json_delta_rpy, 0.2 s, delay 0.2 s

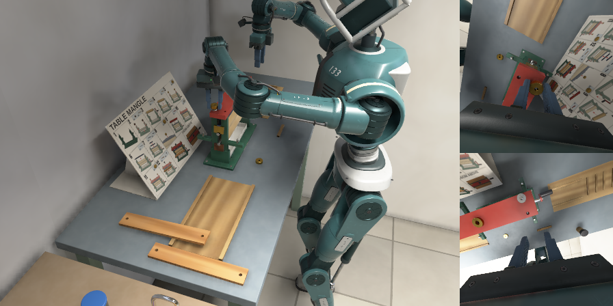R 335 -288 306, 0 0 -100, -34 -94 0, 32. L 484 -48 253, 2 1 -100, 100 -4 2, 26. Base. Camera 350 1135 952, 5 -79 -61, -100 -7 0

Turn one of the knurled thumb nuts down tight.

{"left": {"position": {"x": 0.0, "y": -0.3, "z": -0.1}, "rotation": {"roll": 0.6, "pitch": 0.3, "yaw": -23.3}, "grip": 0.15}}
